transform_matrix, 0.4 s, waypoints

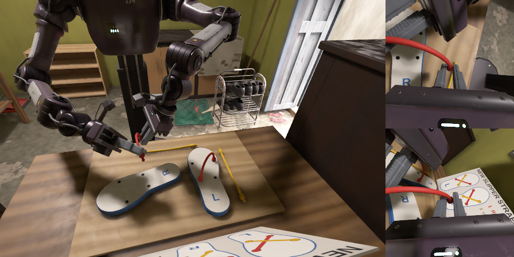R 653 -9 156, 61 78 -13, 50 -25 83, 13. L 546 5 106, -9 -52 -85, -97 -14 19, 13. Camera 1031 9 511, -75 25 -61, 29 96 3
right matrix: -0.620 0.498 0.606 0.653 0.568 -0.248 0.785 -0.009 0.541 0.831 -0.129 0.156; gripper: 0.013
left matrix: 0.214 -0.972 -0.093 0.546 -0.843 -0.135 -0.521 0.005 0.494 0.190 -0.848 0.106; gripper: 0.013

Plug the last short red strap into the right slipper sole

right matrix: -0.288 0.776 0.561 0.674 0.588 -0.320 0.743 -0.028 0.756 0.544 -0.364 0.127; gripper: 0.000
left matrix: 0.127 -0.990 -0.060 0.576 -0.841 -0.076 -0.536 -0.004 0.527 0.118 -0.842 0.100; gripper: 0.000
